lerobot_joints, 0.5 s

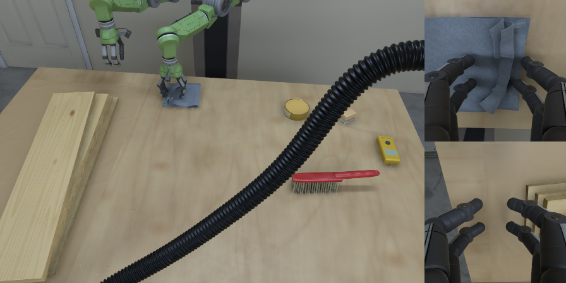R joints 19 15 77 23 118 151 99, 560 -361 1016, 0 1 -100, 100 0 0, 31, tips 19 -23 147, 18 23 146, -18 23 147, -18 -23 147. L joints -32 46 30 14 36 -110 158, 590 -120 892, 0 0 -100, 1 -100 0, 60, tips 18 41 151, 18 -35 151, -18 -35 151, -18 36 151. Torso joints 714. Camera 1725 173 1784, -69 -8 -72, -11 99 0
{"right_j1.pos": 18.9, "right_j2.pos": 14.6, "right_j3.pos": 76.9, "right_j4.pos": 22.7, "right_j5.pos": 117.7, "right_j6.pos": 151.0, "right_j7.pos": 98.9, "right_grip.pos": 24, "right_thumb_x.pos": 18.6, "right_thumb_y.pos": -23.2, "right_thumb_z.pos": 146.6, "right_index_x.pos": 18.4, "right_index_y.pos": 23.3, "right_index_z.pos": 146.4, "right_middle_x.pos": -18.4, "right_middle_y.pos": 22.7, "right_middle_z.pos": 146.9, "right_ring_x.pos": -18.4, "right_ring_y.pos": -23.0, "right_ring_z.pos": 146.7, "left_j1.pos": -31.9, "left_j2.pos": 46.1, "left_j3.pos": 30.4, "left_j4.pos": 14.1, "left_j5.pos": 35.8, "left_j6.pos": -110.4, "left_j7.pos": 158.4, "left_grip.pos": 48, "left_thumb_x.pos": 18.3, "left_thumb_y.pos": 41.1, "left_thumb_z.pos": 151.1, "left_index_x.pos": 18.4, "left_index_y.pos": -35.2, "left_index_z.pos": 151.4, "left_middle_x.pos": -18.4, "left_middle_y.pos": -35.0, "left_middle_z.pos": 151.4, "left_ring_x.pos": -18.4, "left_ring_y.pos": 35.5, "left_ring_z.pos": 151.3, "t1.pos": 713.5}

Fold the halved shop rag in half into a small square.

{"right_j1.pos": 18.8, "right_j2.pos": 14.7, "right_j3.pos": 77.0, "right_j4.pos": 22.4, "right_j5.pos": 117.8, "right_j6.pos": 150.8, "right_j7.pos": 99.1, "right_grip.pos": 24, "right_thumb_x.pos": 18.6, "right_thumb_y.pos": -22.5, "right_thumb_z.pos": 146.6, "right_index_x.pos": 18.4, "right_index_y.pos": 23.5, "right_index_z.pos": 146.3, "right_middle_x.pos": -18.4, "right_middle_y.pos": 22.2, "right_middle_z.pos": 146.9, "right_ring_x.pos": -18.4, "right_ring_y.pos": -22.4, "right_ring_z.pos": 147.0, "left_j1.pos": -25.6, "left_j2.pos": 32.4, "left_j3.pos": 51.8, "left_j4.pos": 14.6, "left_j5.pos": 42.1, "left_j6.pos": -122.2, "left_j7.pos": 158.8, "left_grip.pos": 94, "left_thumb_x.pos": 18.3, "left_thumb_y.pos": 68.3, "left_thumb_z.pos": 146.3, "left_index_x.pos": 18.4, "left_index_y.pos": -67.2, "left_index_z.pos": 146.3, "left_middle_x.pos": -18.4, "left_middle_y.pos": -67.1, "left_middle_z.pos": 146.2, "left_ring_x.pos": -18.4, "left_ring_y.pos": 66.5, "left_ring_z.pos": 146.4, "t1.pos": 713.2}
